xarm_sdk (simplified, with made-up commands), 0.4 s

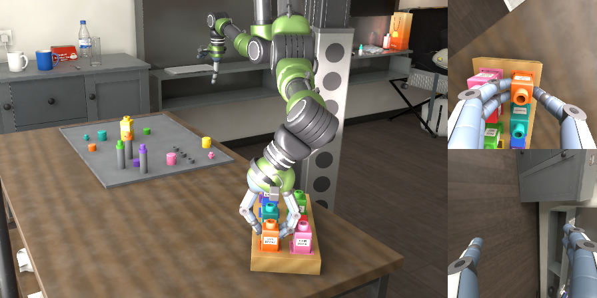R 225 -540 121, 26 -58 -77, 31 -71 63, 126, tips 0 -75 146, 12 74 147, -12 74 147. L 224 795 76, -3 0 -100, 97 -22 -3, 27, tips 0 21 144, 12 -24 145, -12 -23 146. Base. Camera 430 1627 574, -12 -92 -36, -99 12 2
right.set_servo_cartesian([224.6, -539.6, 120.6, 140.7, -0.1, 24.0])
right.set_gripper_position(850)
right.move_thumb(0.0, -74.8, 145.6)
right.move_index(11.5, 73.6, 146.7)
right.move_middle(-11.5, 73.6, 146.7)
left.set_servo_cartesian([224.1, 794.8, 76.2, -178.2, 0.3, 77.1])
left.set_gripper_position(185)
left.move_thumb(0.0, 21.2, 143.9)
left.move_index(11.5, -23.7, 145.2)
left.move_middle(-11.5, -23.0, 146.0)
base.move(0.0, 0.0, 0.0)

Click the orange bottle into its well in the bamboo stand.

right.set_servo_cartesian([224.7, -538.7, 120.9, 140.7, -0.1, 24.0])
left.set_servo_cartesian([223.6, 795.2, 79.6, -178.3, 0.6, 77.1])
left.set_gripper_position(96)
left.move_thumb(0.0, 13.8, 142.3)
left.move_index(11.5, -17.8, 144.8)
left.move_middle(-11.5, -14.2, 144.4)
base.move(-0.1, 0.0, 0.0)
